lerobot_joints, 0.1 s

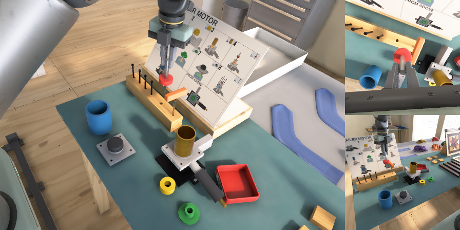R joints 13 40 42 83 -28 68 8, 606 133 1066, 0 0 -100, 41 -91 0, 13. Torso joints 574. Camera 200 -342 1474, 49 51 -71, 78 -62 9
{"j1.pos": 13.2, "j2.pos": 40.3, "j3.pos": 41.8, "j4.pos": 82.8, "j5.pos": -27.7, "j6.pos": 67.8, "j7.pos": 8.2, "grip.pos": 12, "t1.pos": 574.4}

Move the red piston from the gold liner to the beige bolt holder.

{"j1.pos": 10.4, "j2.pos": 44.5, "j3.pos": 40.6, "j4.pos": 82.5, "j5.pos": -30.3, "j6.pos": 64.4, "j7.pos": 6.7, "grip.pos": 0, "t1.pos": 574.5}
